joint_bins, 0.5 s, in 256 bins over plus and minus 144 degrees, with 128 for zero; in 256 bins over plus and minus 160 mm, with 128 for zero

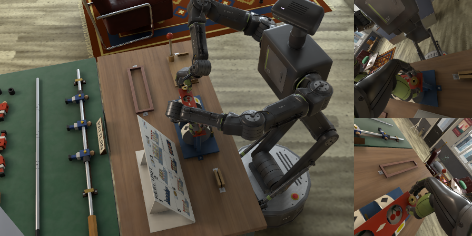R joints 116 27 -120 111 86 -98 148, 450 -190 1026, 0 -1 -100, 33 -94 1, 36, tips 14 21 124, 24 71 125, 6 73 125, -10 41 59, -22 41 53. L joints 94 12 -96 55 129 -105 -115, 485 64 1027, 0 0 -100, 95 32 0, 37, tips 15 -21 124, 24 -72 126, 6 -74 126, -10 -41 59, -22 -41 54. Torso joints 456. Base. Camera 884 1036 2392, -19 -60 -77, -94 35 -4

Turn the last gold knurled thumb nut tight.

132 146 124 142 107 153 84 96 128 128 128 128 128 128 128 127 128 128 127 131 128 127 131 132 145 124 153 126 163 174 94 128 128 128 128 128 128 128 129 128 128 128 132 128 129 131 128 128 128 128
